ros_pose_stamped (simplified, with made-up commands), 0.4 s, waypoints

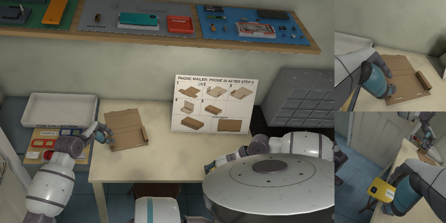R 473 -146 20, 0 0 -100, -3 100 0, 63, tips 21 17 153, 30 100 154, 6 102 154. L 632 371 64, 18 -68 -71, -96 -27 2, 9, tips 22 -37 153, 24 -79 155, 9 -54 93. Base. Camera -101 236 1122, 65 -10 -75, -2 -99 11
right_pose: {position: {x: 0.4734, y: -0.1459, z: 0.0200}, orientation: {x: -0.016, y: 1.000, z: 0.000, w: 0.002}}
right_gripper: {position: 0.0630}
right_thumb: {thumb_x: 0.0213, thumb_y: 0.0174, thumb_z: 0.1529}
right_index: {index_x: 0.0297, index_y: 0.0997, index_z: 0.1544}
right_middle: {middle_x: 0.0057, middle_y: 0.1019, middle_z: 0.1543}
left_pose: {position: {x: 0.6316, y: 0.3714, z: 0.0644}, orientation: {x: 0.740, y: -0.556, z: 0.296, w: 0.236}}
left_gripper: {position: 0.0088}
left_thumb: {thumb_x: 0.0215, thumb_y: -0.0372, thumb_z: 0.1532}
left_index: {index_x: 0.0237, index_y: -0.0787, index_z: 0.1548}
left_middle: {middle_x: 0.0088, middle_y: -0.0540, middle_z: 0.0928}
base: {forward: 0.0000, left: 0.0000, turn_left: 0.000}

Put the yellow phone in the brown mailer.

right_pose: {position: {x: 0.4686, y: -0.1461, z: 0.0210}, orientation: {x: -0.016, y: 1.000, z: -0.001, w: 0.002}}
right_gripper: {position: 0.0677}
right_thumb: {thumb_x: 0.0215, thumb_y: 0.0154, thumb_z: 0.1529}
right_index: {index_x: 0.0297, index_y: 0.1039, index_z: 0.1544}
right_middle: {middle_x: 0.0058, middle_y: 0.1025, middle_z: 0.1543}
left_pose: {position: {x: 0.6318, y: 0.3714, z: 0.0644}, orientation: {x: 0.740, y: -0.556, z: 0.296, w: 0.236}}
left_gripper: {position: 0.0087}
left_thumb: {thumb_x: 0.0217, thumb_y: -0.0372, thumb_z: 0.1531}
left_index: {index_x: 0.0237, index_y: -0.0789, index_z: 0.1548}
left_middle: {middle_x: 0.0088, middle_y: -0.0540, middle_z: 0.0932}
